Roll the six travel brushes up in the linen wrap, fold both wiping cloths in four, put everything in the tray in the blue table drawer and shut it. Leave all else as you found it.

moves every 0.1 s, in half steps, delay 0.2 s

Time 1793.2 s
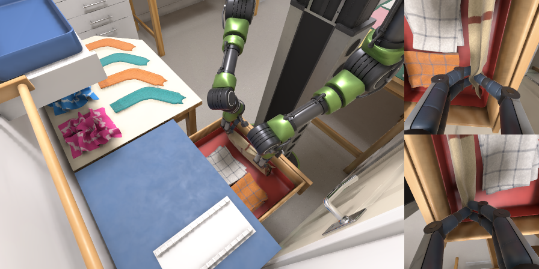C556 R525696391499600499418498442000t500489643i512502646m488501645e531604457 L554696351498600499581502558000t500512644i512496646m488497646e610602375

R502514501501500498500 L502514501501500498500
R502510501 L500508503501500498500
L500504503
hold
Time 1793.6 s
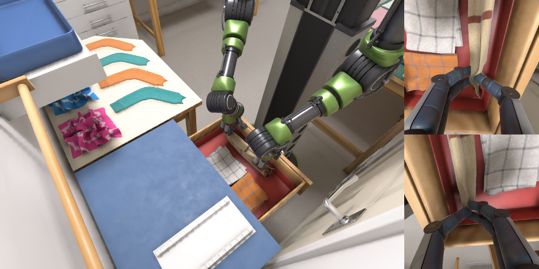C556 R525699391500600500418500442000t500489643i512502646m488501645e530604455 L554699351500600500581500558000t500512644i512496646m488497646e608603374

hold
hold
hold
R500502500501500498500 L500502500501500498500
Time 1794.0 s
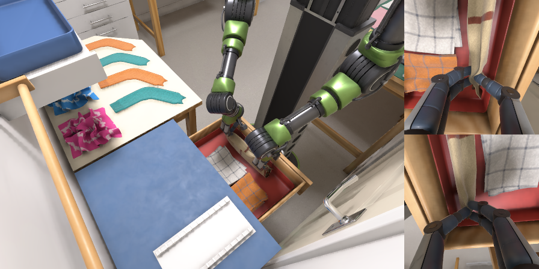C556 R525699391500600500418500442000t500489643i512502646m488501645e530604455 L554699351500600500581500558000t500512644i512496646m488497646e608603374

R498504499502500497500 L498504499
R497508498503500495500 L497508498503500495500
R497512498505500493500 L497512498505500493500
R495516497505500493500 L495514497505500493500
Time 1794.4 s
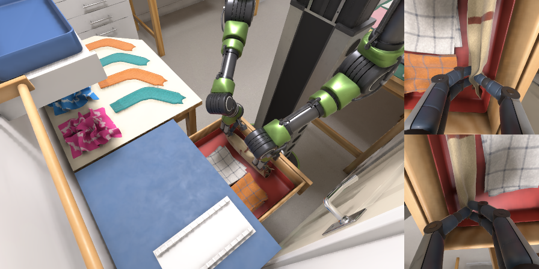C556 R525700391501600500418501442000t500489643i512502646m488501645e530604454 L554700351501600501581499558000t500512644i512496646m488497646e607603373

R493516495506500492500 L493516495506500492500
R492516497506500492500 L492516494506500492500
R492514494506500492500 L490514493507500490500
R490514493506500492500 L490512493507500490500
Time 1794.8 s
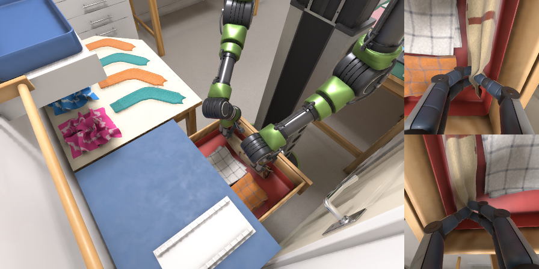C556 R524703390506600504419507442000t500489643i512502646m488501645e528603447 L553703350505600504581493558000t500512644i512497646m488497646e600604370

R489512492507500490500 L490512493507500490500
R489510492507500490500 L490512493506500492500
R489508495506500492500 L489510495506500492500
R492506497505500493500 L491506496
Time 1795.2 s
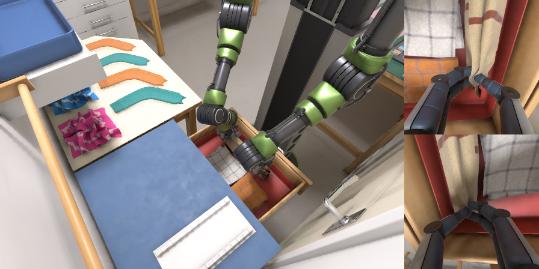C556 R523705389511599507419513443000t500489643i512502646m488501645e525602441 L551705349511599508581486557000t500512644i512497646m488497646e594604367

R494504498 L495504497503500495500
R498502499 L498502499
hold
hold
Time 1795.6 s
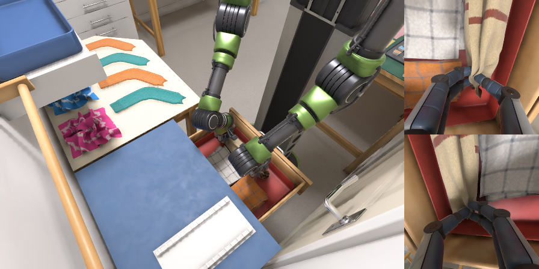C556 R521707388515598511420519443000t500489643i512502646m488501645e522601434 L549707347515598511580481557000t500512644i512497646m488497646e588604363

hold
R500500500
R498502499 L498500499
R497502498 L497502498
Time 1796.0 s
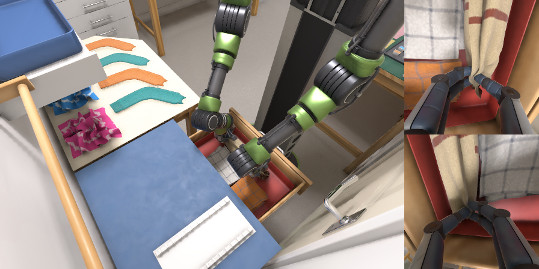C556 R521707388515598511420519443000t500489643i512502646m488501645e522601434 L549707348515598512580481557000t500512644i512497646m488497646e588604363

R495502497 L495504497
R495504497 L495504497
R494504498 L495504497
R496504499
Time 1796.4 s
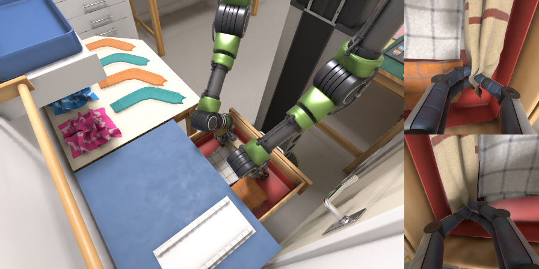C556 R520707387515598511420519443000t500489643i512502646m488501645e522600433 L549707347515598512580481557000t500512644i512497646m488497646e587603363

R497502500 L497502500
R498500499 L499500502
hold
hold
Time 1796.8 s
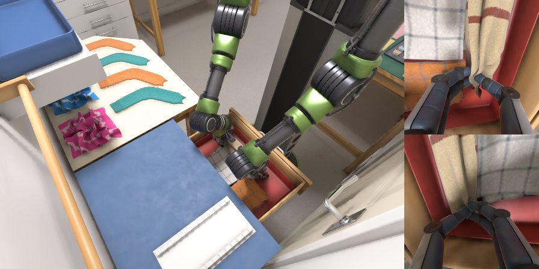C556 R519708387515598511420519443000t500489643i512502646m488501645e521600431 L548708346515598512580481557000t500512644i512497646m488497646e585603362

hold
L500498500i500505498
R498498499t500512494i500491495m500492495 L498498499t500496499i500502499m500503498
R497498498t500502499i500504499m500505499 L495498497t500502500i500493500m500494499
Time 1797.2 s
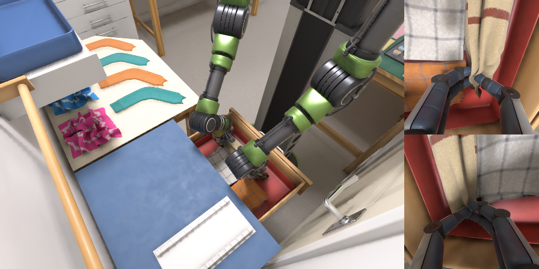C556 R519708386515598511420519443000t500489643i512502646m488501645e520599431 L548708346515598512580481557000t500512644i512497646m488497646e585603362

R495498497t500493502i500515501m500515501 L495500497t500507501i500486501m500486500
R492500497t500490502i500516501m500517501 L493498495t500508502i500486501m500485501
R492500497t500490502i500514501m500515501 L493498495
R494498498t500495501i500507501m500507501 L494498498
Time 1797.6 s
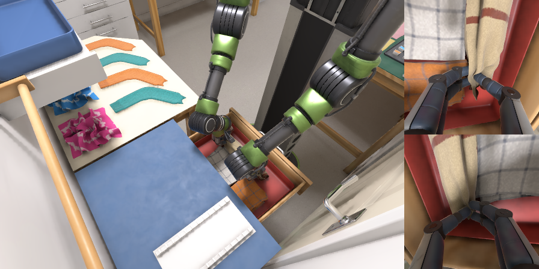C556 R519708386515598511420519443000t500489643i512506645m488506645e520599430 L547708346515598512580481557006t500514644i512491646m488492646e584603361

R497498498i500502500 Lt500501500m500498500
hold
L500498500
hold
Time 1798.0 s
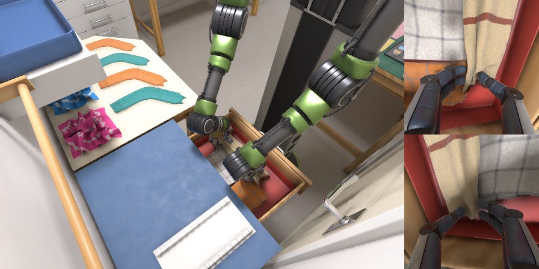C556 R517708385515598511420519443022t500480645i512519647m488519647e519599428 L546708345515598512580481557022t500520646i512481647m488481647e583603361

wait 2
R502492501 L502494501497500500500
R502486501499500502500 L502486501496500502500
R500476503497500505500 L500474503497500505500
R500466503494500508500 L500466503494500508500
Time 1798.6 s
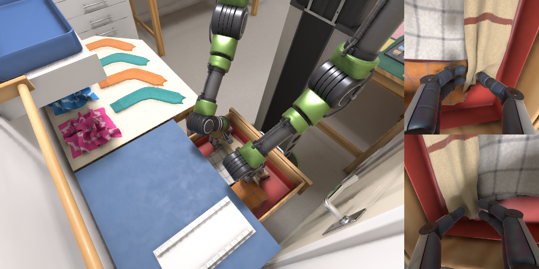C556 R517708385515598511420519443022t500480645i512518646m488519647e519599428 L546708345515598511580481557022t500520646i512481647m488481647e583603361

R500460503493500510500 L499460502493500510500
R502456501492500511500 L502456501492500511500
R502454501491500513500 L502454501491500513500
R502454501490500515500 L503454502491500513500
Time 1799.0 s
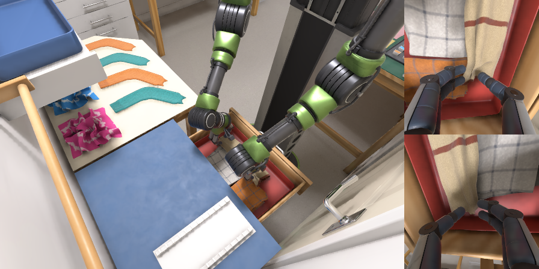C556 R517702385511599508419514443022t500480645i512518646m488519647e523601437 L545702345511599508581486557022t500520646i512481647m488481647e590604365

R502454504490500515500 L503456502490500515500
R502454504490500515500 L502456501490500515500
R503456502491500513500 L502458501490500515500
R503460502491500513500 L502460501491500513500
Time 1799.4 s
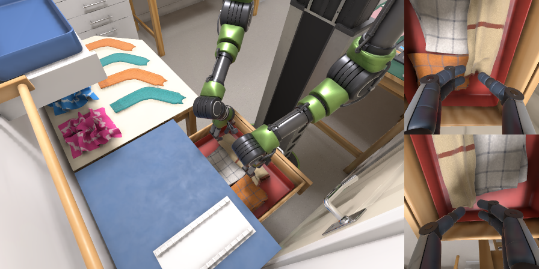C556 R517694385503600502418503442022t500480645i512518646m488519647e528603448 L545694345503600502581496558022t500520646i512481647m488481647e599604370

R502470501493500510500 L503468502493500510500
R500478503494500508500 L502476504494500508500
hold
R502494501
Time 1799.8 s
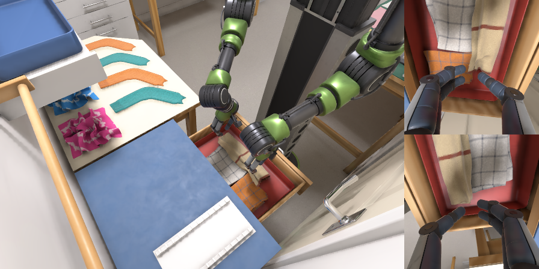C556 R517687385495600496419493442022t500480645i512518646m488519647e530604455 L546687345495600496581506558022t500520646i512481647m488481647e607603373

L500498500
hold
hold
R509498509499500502500 L501496498
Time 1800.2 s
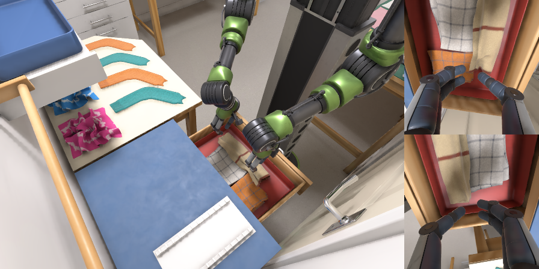C556 R517685385493600495419491442022t500480645i512518646m488519647e531604457 L546685345493600495581509558022t500520646i512481647m488481647e609603374

R518496515498500503500 L502494497499500502500
R534494529494500508500 L503488495498500503500
R546492535492500511500 L507486493497500505500
R557490545491500513500 L507482490495500507500
R559488549489500512500 L508480489495500507500
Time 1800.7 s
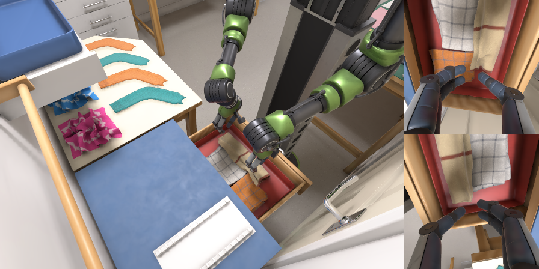C556 R521685388490599493419487443022t500480645i512518646m488519647e532604464 L546684344492599494581510558022t500520646i512481647m488481647e610602375

R560490550488500514500 L506478487495500507500
R562496548489500516500 L506478487495500507500
R563502546487500518500 L506480487494500505500
R563506546485500518500 L506480485493500507500
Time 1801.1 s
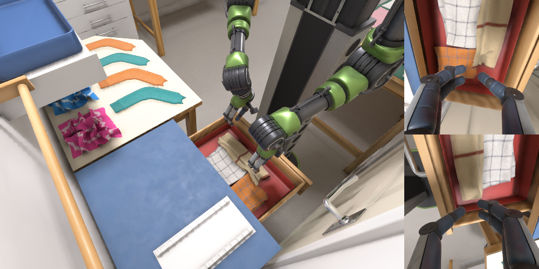C556 R530683395482598487420478444022t500480645i512518646m488519647e532602475 L547681342488599492581514557022t500520646i512481647m488481647e612602377

R561510545483500520500 L506480485494500508500
R559514544483498520500 L507478483495500507500
R556520539485498521500 L507478480495500507500
R549530534485500521500 L504476476494500508500
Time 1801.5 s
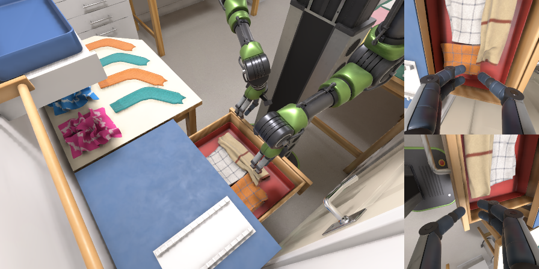C556 R542684404468592478425461447022t500480645i512518646m488519647e520599485 L548677339483598488580521557022t500520646i512481647m488481647e615601380

R538544526483500520500 L506472470493500510500
R526560518485500518500 L508468464492500511500
R518570513486500517500 L508466457490500510500
R511574508489500516500 L507464451490500510500
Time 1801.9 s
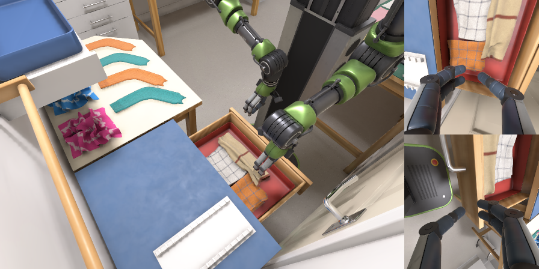C556 R549689409457585470431447451022t500480645i512518646m488519647e513599481 L548673335479597485579526556022t500520646i512481647m488481647e616600382

R505570503491500513500 L507462449489500512500
R500564500493500510500 L506462450491500513500
R498550499495500507500 L505468457493498510500
R498536499 L503476468494498508500
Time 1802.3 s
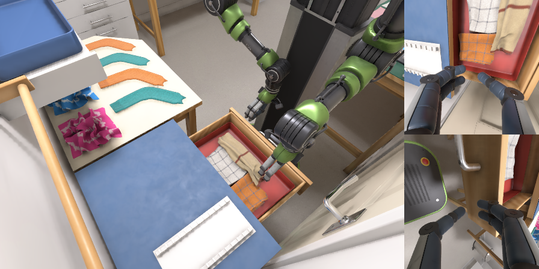C556 R551702411448577463437436455022t500480645i512518646m488519647e515601471 L550666326472594480577534554022t500520646i512481647m488481647e615600386

R500520500499500502500
hold
hold
hold
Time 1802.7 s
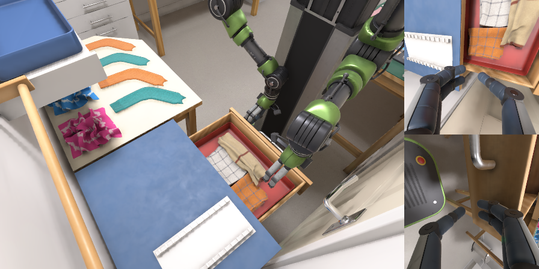C556 R551709410445574462439433457022t500480645i512518646m488519647e518602467 L550662320467591477574541553022t500520646i512481647m488481647e613600388

R497498498
R492500494
R490500493
R489500495
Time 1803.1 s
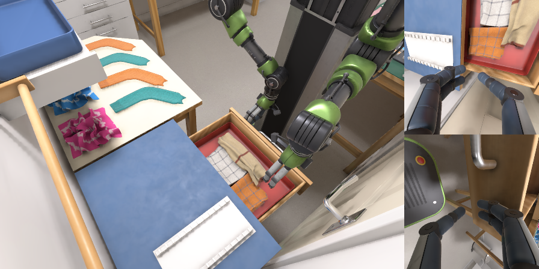C556 R551709410445574461439433457022t500480645i512518646m488519647e519603467 L550662320467591476574541553022t500520646i512481647m488481647e613600388

R489500495
R489500492
R487500491
R485498490
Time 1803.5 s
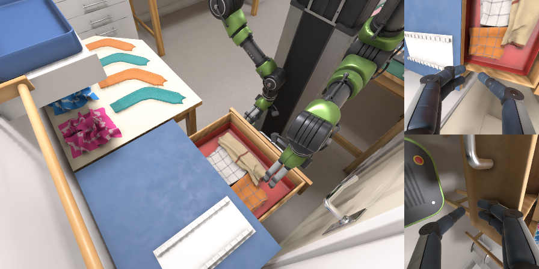C556 R548709409445574462439433457022t500480645i512518646m488519647e519602468 L550662320467591476574541553022t500520646i512481647m488481647e613600388

R482498487
R479500485
R474500482499498502500i500502501
R469500478498498503500
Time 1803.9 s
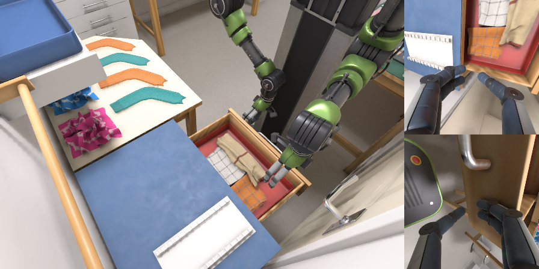C556 R546709407445574462439433457020t500480645i512517646m488517646e519602469 L550662320467591476574541553022t500520646i512481647m488481647e613600388

R466502476498500503500i500503501
R464502475498500503500
R464500475498500503500i500503501m500502501
R461500475497500505500i500503501m500502501
